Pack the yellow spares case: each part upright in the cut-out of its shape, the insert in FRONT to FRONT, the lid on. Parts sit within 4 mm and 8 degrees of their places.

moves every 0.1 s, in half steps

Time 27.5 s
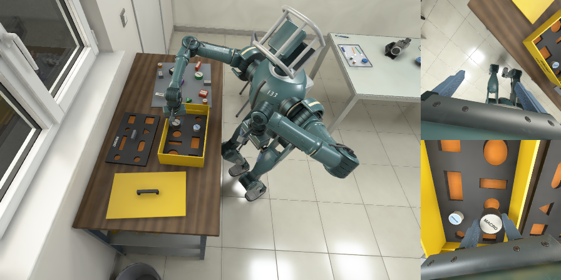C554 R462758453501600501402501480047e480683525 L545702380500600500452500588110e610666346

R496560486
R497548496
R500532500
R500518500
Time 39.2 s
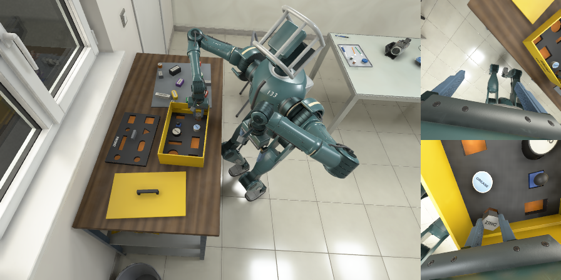C554 R492767480501600501400501509033e487688551 L545702380500600500452500588110e610666346

R500506500
hold
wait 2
R499502502
R499506502
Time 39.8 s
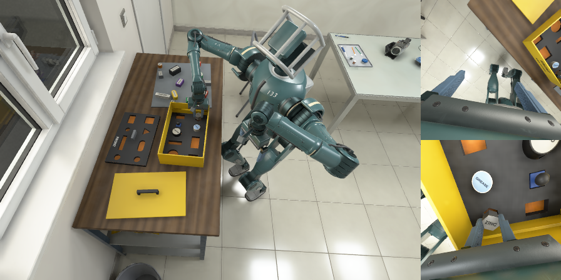C554 R492768480501600501400501509033e487688551 L545702380500600500452500588110e610666346

R500510500499502502500
R500512500
R500516500500500500500
R500518500
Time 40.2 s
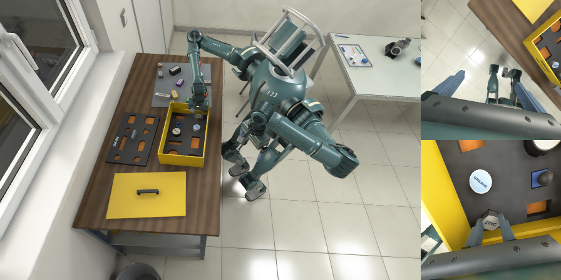C554 R491771480500600500400500510033e486689550 L545702380500600500452500588110e610666346

R500516500
R500510500
R500504500
hold
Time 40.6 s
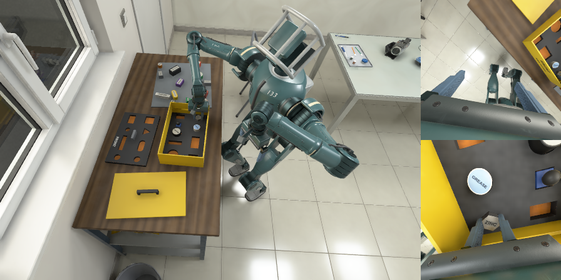C554 R491774480500600501400500510033e486690550 L545702380500600500452500588110e610666346

hold
R500500500500500500510
R500500500500500500507
hold
hold
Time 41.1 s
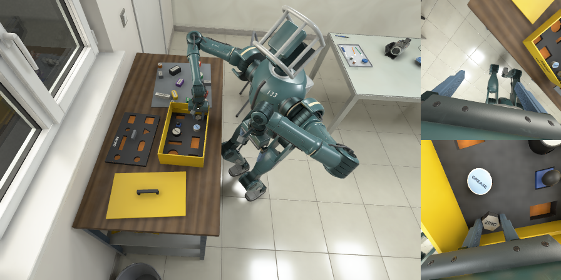C554 R491774480500600501400500510040e486690550 L545702380500600500452500588110e610666346

R500490500
R500474500
R499452502
R500432504
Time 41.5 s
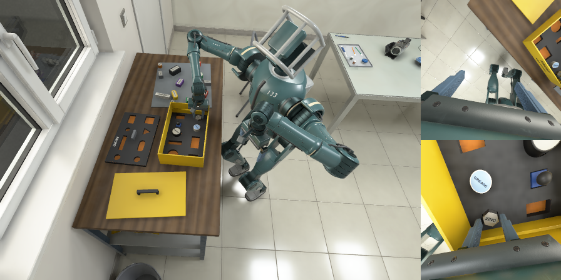C554 R491768480500600500400500510040e487689551 L545702380500600500452500588110e610666346

R496422512500502500500e518468525
R491422525502504501500
R483432541502508501500
R478450554500510500500
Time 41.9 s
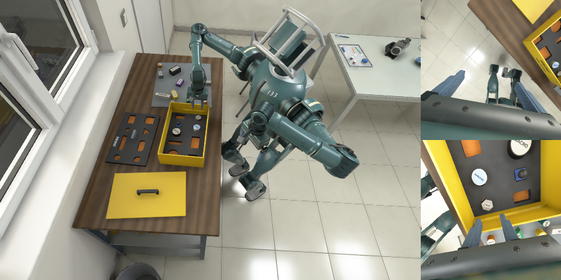C554 R489752485500600501401500513040e492684559 L546702380500600500452500588110e610666346

R471466568500512500500
R465484583501516498500
R461498595501518498516
R459508600500518500500
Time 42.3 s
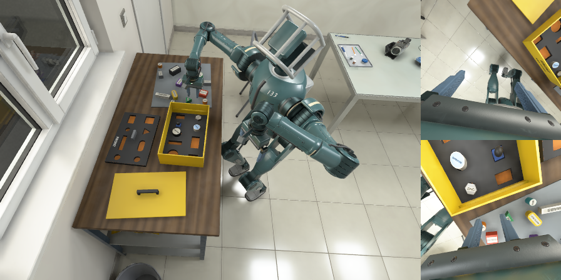C554 R482747503501600500403501524040e504691575 L545702380500600500452500588110e610666346

R460510598502518501500
R461512599502518501500
R460512598502518501500
R459512600502518501500e552540525
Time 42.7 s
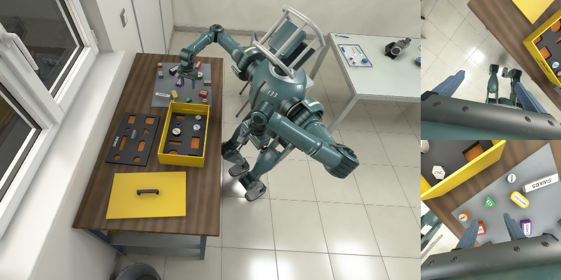C554 R474749524501600500407500537056e518700585 L545702380500600500452500588110e610666346

R460512598502518501500
R459512600500518500500
R459512600500518500500
R459510600502520501500
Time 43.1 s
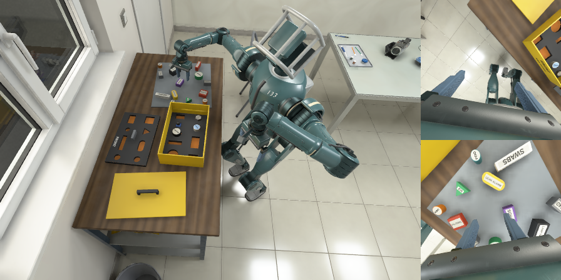C554 R465752546501600500413501549056e527706589 L545702381500600500452500588110e610666346

R460512598502518501500
R458512598502518501500e506510501
R457514599502518501500
R459516596500518500500
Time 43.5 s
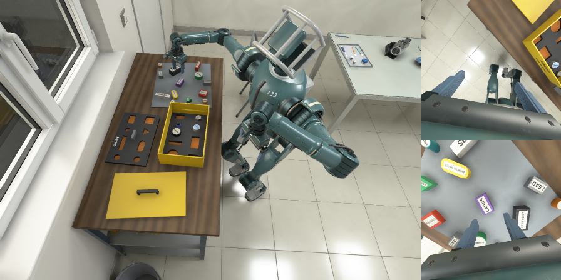C554 R457754568501600501421500561056e529707589 L545702381500600500452500588110e610666346

R462520589502516501500
R467520575501514503500
R472524562502512501500
R479528545502508501500
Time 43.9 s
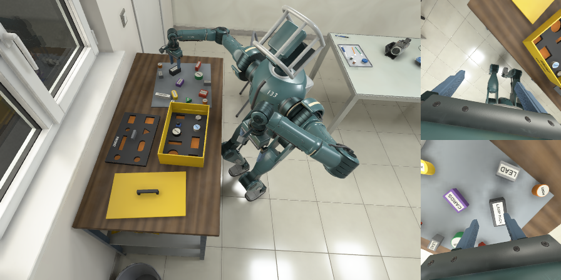C554 R451759585501600501428500569056e526705588 L546702381500600500452500588110e610666346

R486530527502504501500
R494528511
R499520502500502500500
hold
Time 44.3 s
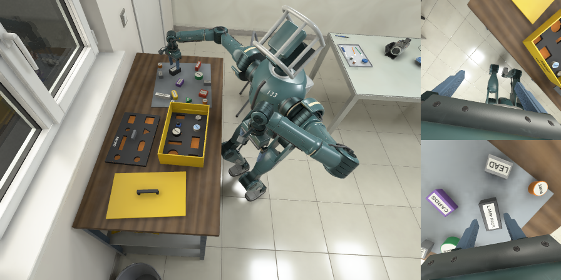C554 R449765589501600501429500571056e524703588 L545702380500600500452500588110e610666346

R498502499
hold
hold
R500510500499500502500
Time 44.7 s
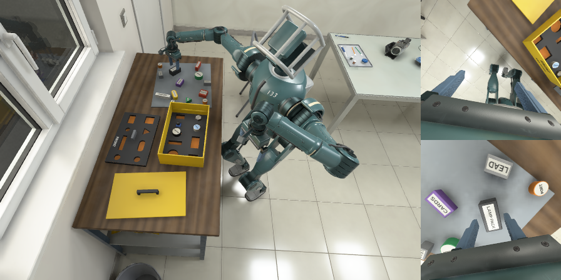C554 R449765589501600501430500571056e524703587 L545702380500600500452500588110e610666346

R500522500
R500528500
R500526500
R499518502
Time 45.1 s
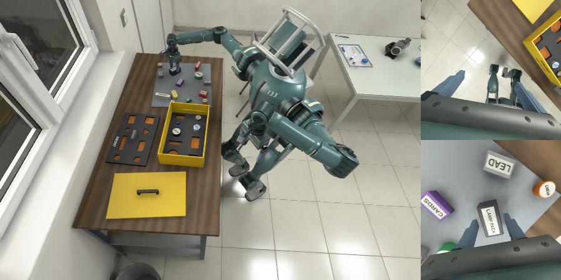C554 R449770589500600501429499571056e523703587 L545702380500600500452500588110e610666346

R499510502500500500496
R500506500
R500504500499500502496
R500502500499500502496
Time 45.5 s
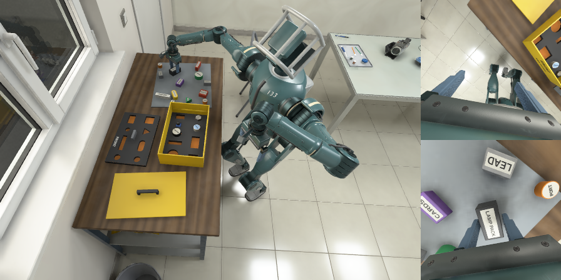C554 R449772589500600501429499571049e523703587 L545702380500600500452500588110e610666346

R502500501500500500496
R500498500500500500496
R500500500500500500496
R500500500500500500496
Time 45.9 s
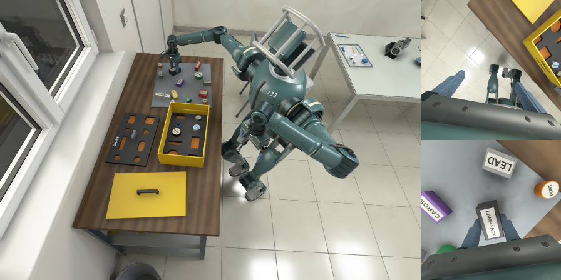C554 R449772589499600501429499571042e523703587 L545702380500600500452500588110e610666346

R500500500500500500496
hold
R500500500500500500496
hold
R500498500
R500482500
R501462498
R504440488500498500505
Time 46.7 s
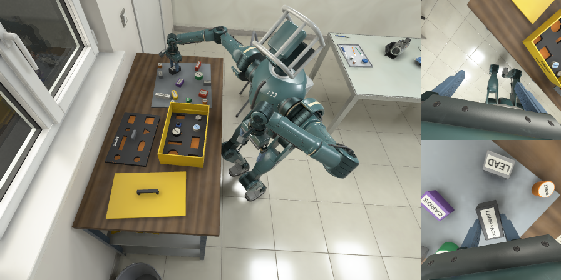C554 R449768589499600500429499571042e524703588 L545702381500600500452500588110e610666346

R508424477
R512420456501494498500
R518428435501490498500
R522442415500488500500e506508501
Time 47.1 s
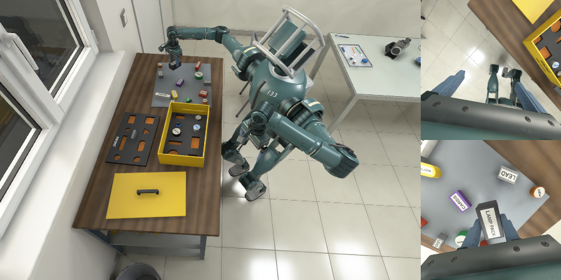C554 R451752580500600501426499568042e526703589 L545702381500600500452500588110e610666346

R526460403500488500500e498506499
R530474396500486500500e495502497
R532484392501486498500
R530492391498486499500
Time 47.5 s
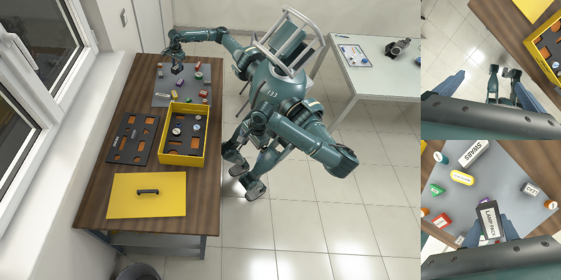C554 R457746558499600501420499560042e525704588 L545701381500600500452500588110e610666346

R528498391498486499500
R528500391498486499500
R531500390498486499500
R531500390498486499500
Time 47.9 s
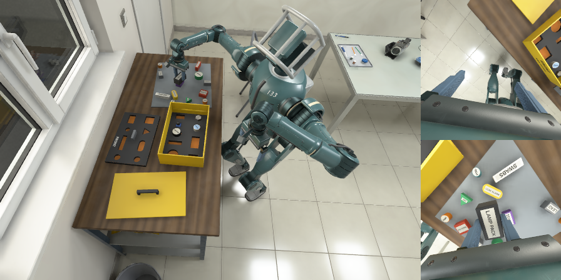C554 R463746534499600501414499552042e518699585 L545702381500600500452500588110e610666346

R530500391498486499500
R527500392498484499500
R527500392500484500500
R529500393500486500500e439462443
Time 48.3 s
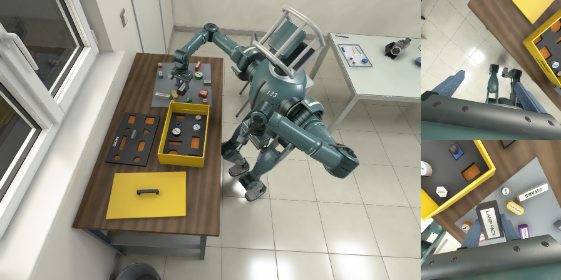C554 R469746511500600501409500542042e506693577 L545702381500600500452500588110e610666346

R530500391498486499500e440458434
R529498393498486499500
R528498391498486499500
R527500392499486502500
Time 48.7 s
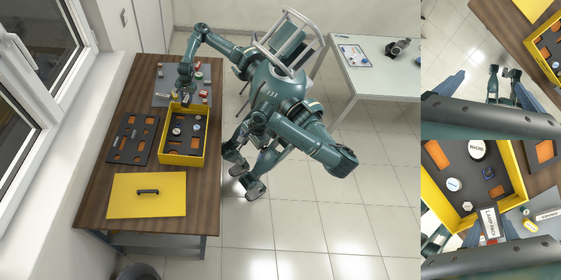C554 R475746487500600500405500532042e493685561 L545702381500600500452500588110e610666346

R526500394499486502500
R527502392498486499500e459476402
R527504392498486499500e466478396
R527510392499486502500
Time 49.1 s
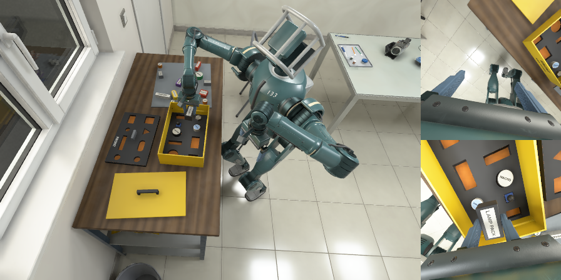C554 R481747464500600500402500522042e484680539 L545701381500600500452500588110e610666346

R527518397499486502500
R524528402498488499500
R521538414498490499500
R516548436498492499500
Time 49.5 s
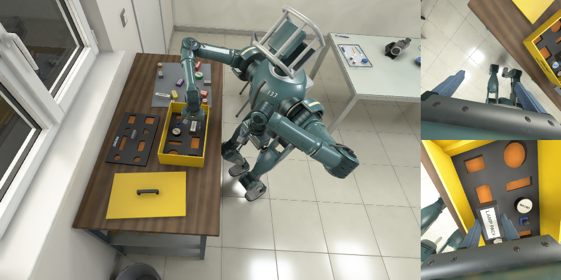C554 R487753443501600499401501513042e480682517 L545702380500600500452500588110e610666346

R510554455499494502500
R503552477e500518466
R500544491
R499530497
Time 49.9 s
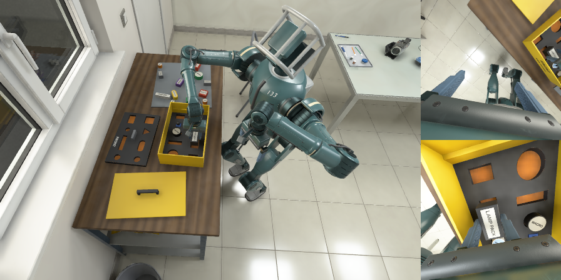C554 R488763437500600499400500510042e480687509 L545702380500600500452500588110e610666346

R499516502
R499504502
hold
hold
R500504500
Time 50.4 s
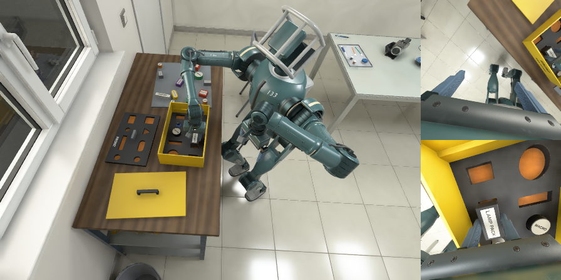C554 R488767437500600499400500510042e479688509 L545702380500600500452500588110e610666346

R500508500500498500500
R500510500
R500510500
R500514500
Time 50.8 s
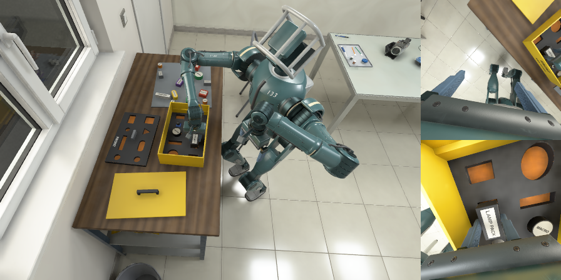C554 R488769437500600499400500509042e479689508 L545702380500600500452500588110e610666346

R500516500
R500514500
R500510500
hold
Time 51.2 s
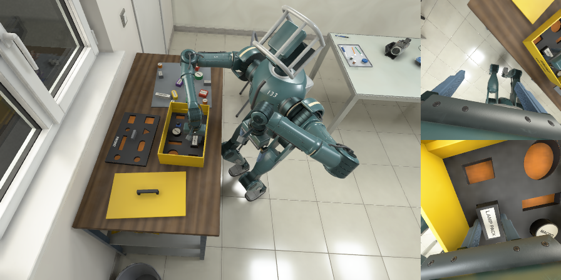C554 R488772437500600499400500509042e479691508 L545702380500600500452500588110e610666346

R500500500
hold
hold
R500500500500500500510
R500500500500500500507
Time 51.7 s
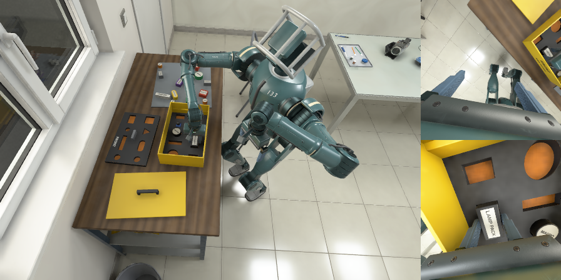C554 R488772437500600499400500509050e479691508 L545702380500600500452500588110e610666346

hold
hold
R500490500
R500474500
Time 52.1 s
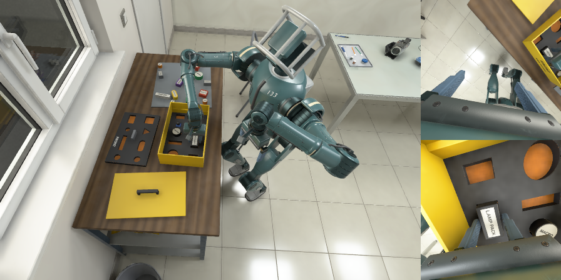C554 R488771437500600499400500509049e479691508 L545702380500600500452500588110e610666346

R501454507
R501438519
R499432536500502500500
R501436559501504498500
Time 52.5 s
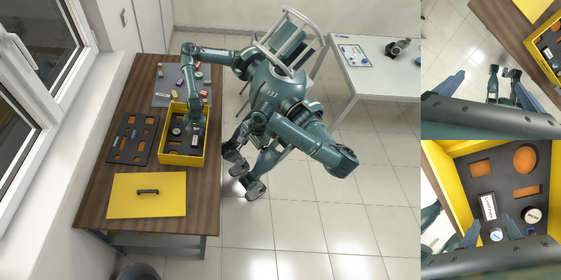C554 R488758442500600499401500510049e480685514 L545702380500600500452500588110e610666346

R500448581501504498500
R500464599500504500500
R501478609500504500496e521492610
R500490611503504499500e528498610
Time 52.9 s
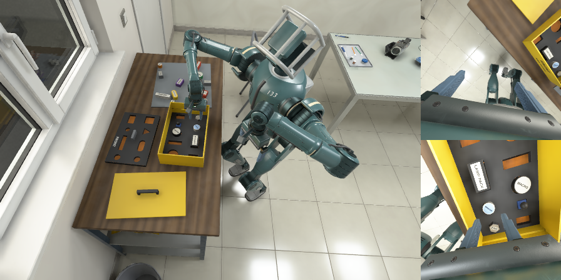C554 R488751464500600498401500513045e483681536 L545702381500600500452500588110e610666346

R499498610503504499496
R498504612501504498500
R498506612500504500496
R497506609502504501500
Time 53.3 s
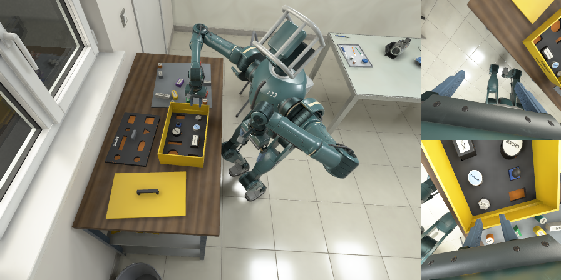C554 R488751488500600499401500516037e493686560 L545702381500600500452500588110e610666346

R497506609503504499500
R493506612503504499500
R493508612500504500500
R496508611500504500500
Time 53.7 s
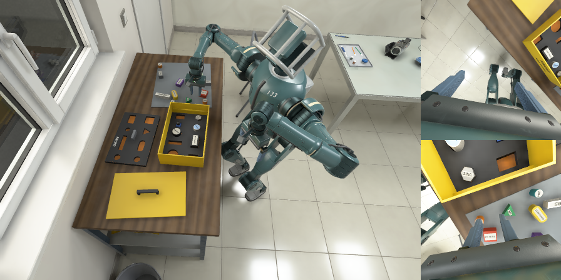C554 R487752512500600499402500519037e512696581 L545702380500600500452500588110e610666346

R499506610503506499500
R501506609e603556545
R502506612502504501500e605558533
R502506612500504500500e600552521
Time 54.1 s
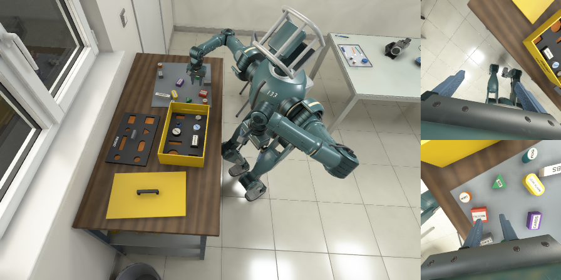C554 R488754536500600499403500522037e535709591 L545702381500600500452500588110e610666346

R502506612503506499500e593526517
R502508612e586498513
R502506612502504501500e574480510
R500504611502506501500e565490505
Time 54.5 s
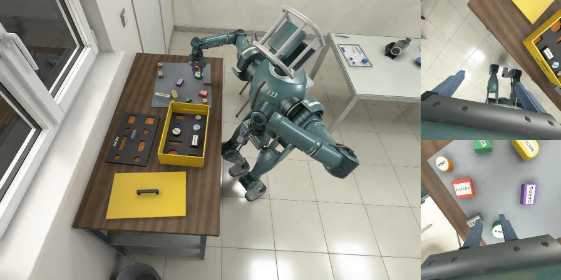C554 R489755560500600500403500526037e554710594 L546702380500600500452500588110e610666346

R500506613e552502500
R497508609500504500500e535502498
R497512609500504500500e526504498
R497512609502504501500e519500499
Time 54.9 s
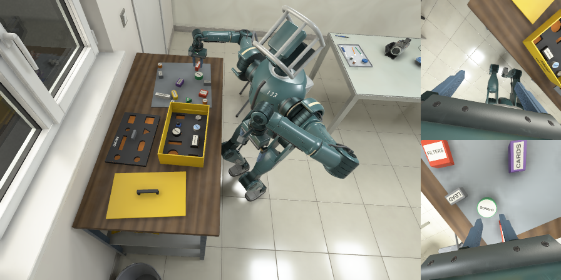C554 R489757584500600500404500529037e563711593 L545702380500600500452500588110e610666346

R498514598502504501500e512498499
R499516583502504501500e504496500
R500522565
R498528551502502501500
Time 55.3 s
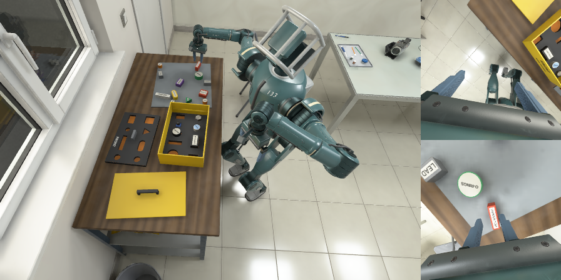C554 R489761601500600500405500531037e564710593 L545702380500600500452500588110e610666346

R499530531e498506499
R500528513e494510499
R499520502
hold
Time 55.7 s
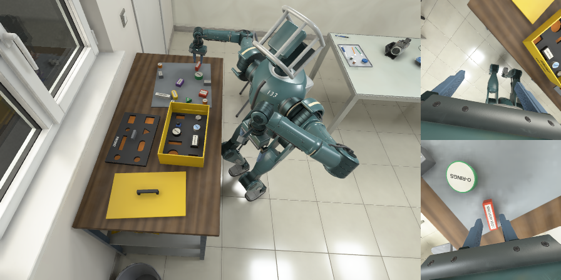C554 R489766604500600501405500531037e564712593 L545702380500600500452500588110e610666346

hold
hold
R500510500
R500522500499502497500
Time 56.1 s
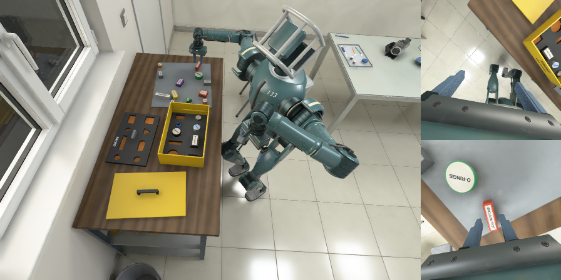C554 R489767604500600501405500531037e564712593 L545702380500600500452500588110e610666346

R500528500
R498526499500500500500
R500518500
R500510500500500500495
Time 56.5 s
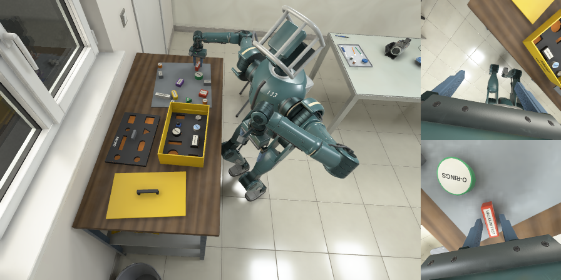C554 R489772604501600501405500532037e563712593 L545702380500600500452500588110e610666346

R500506500
R500504500500500500495
hold
R500500500500500500495
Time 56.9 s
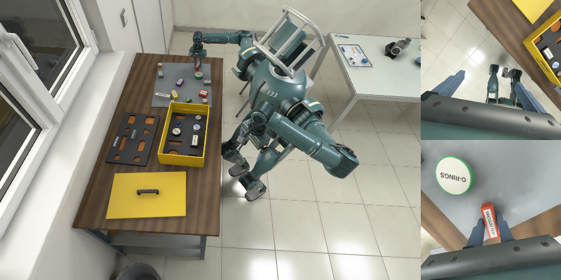C554 R489773604501600501405500532024e563712593 L545702380500600500452500588110e610666346

hold
R500500500500500500495
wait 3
R500500500500500500495
hold
hold
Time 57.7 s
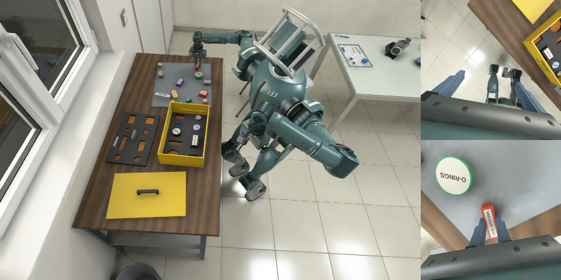C554 R489773604501600501405500532021e563712593 L545702380500600500452500588110e610666346

R500482500e503504499
R499462497
R499446486500504500500
R495436470500508500500
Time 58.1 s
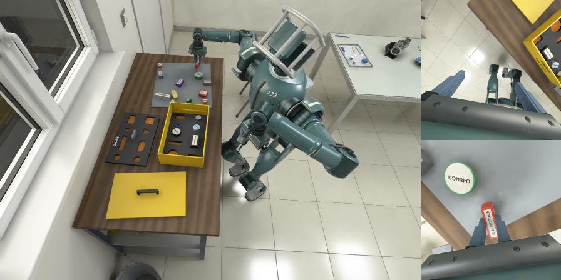C554 R489766602500600501406500533021e564711593 L545702381500600500452500588110e610666346

R492438446500512500500e490494502
R488446424500516500500
R486458407500522500500e478478504
R484470397501524498500
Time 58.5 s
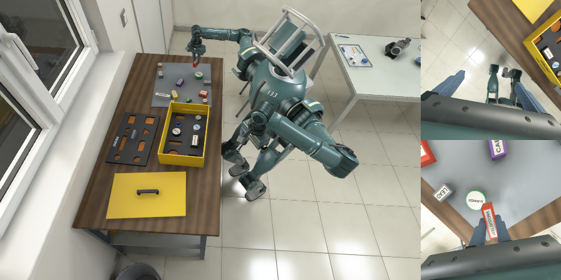C554 R486754587500600501410500544021e561708594 L545701381500600500452500588110e610666346

R484480392498524499500
R483484391497526501500
R481488390500526500500
R482492389500526500500e429492494
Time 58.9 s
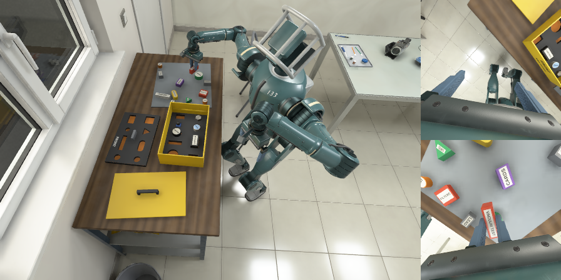C554 R482751564501600501420500560021e550705594 L546702381500600500452500588110e610666346

R483494391500526500500e428492491
R483494391497526501500e421490483
R481494390497526501500
R483494391500526500500
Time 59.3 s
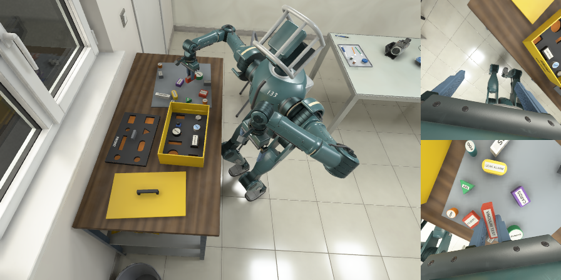C554 R478749540500600500433500574021e532702591 L545701381500600500452500588110e610666346

R483494391500526500500
R481494390499526502500
R481494390497526501500
R481492390498526499500
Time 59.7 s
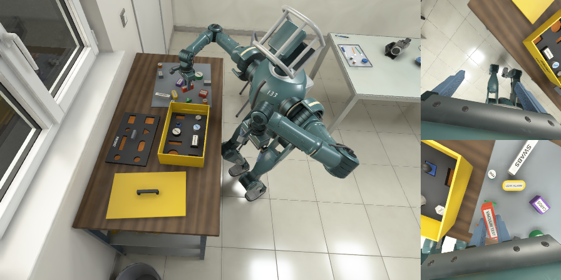C554 R474748516500600500448500585021e512697581 L545702381500600500452500588110e610666346

R481492390500528500500
R483494391500528500500
R483494390499526502500e428478413
R482492389499526502500e436478407
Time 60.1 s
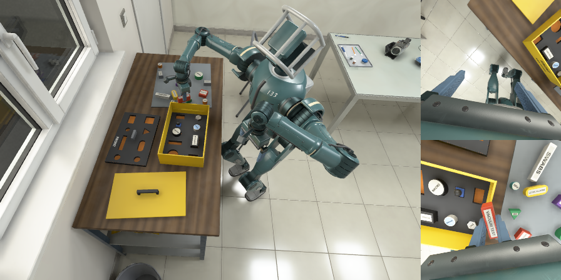C554 R470747492501600500466500594021e494692563 L545702381500600500452500588110e610666346

R481492390499526502500e445478403
R481496390498524499500
R481498390498524499500
R481502390499526502500
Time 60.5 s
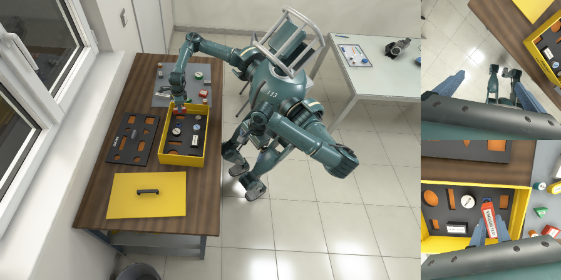C554 R465746468501600500484500599021e483689542 L545702380500600500452500588110e610666346

R481510390499526502500
R482520393499524502500
R485534404499522502500
R485546417497518501500
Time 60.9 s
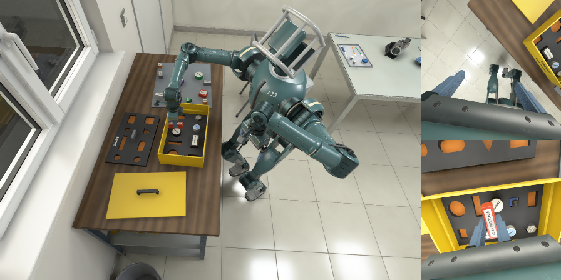C554 R462751445500600500502500600021e479690519 L545702380500600500452500588110e610666346

R488558442498514499500
R493564462500510500500
R496558482
R497548494
